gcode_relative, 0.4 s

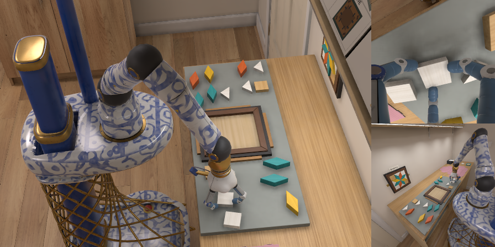R 374 -283 832, 5 3 -100, 81 58 6, 53, tips 0 -36 140, 29 17 137, -29 17 138. Base. Camera 283 -1316 2230, 0 70 -71, 100 -6 -7

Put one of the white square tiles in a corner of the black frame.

G91 G1 X-0.3 Y22.5 Z30.7 A-0.1 B0.2 C6.2 S37.2
M100 (thumb) 0.0 0.8 -1.3
M100 (index) -0.7 -0.6 -1.2
M100 (middle) -0.9 -0.6 -0.3
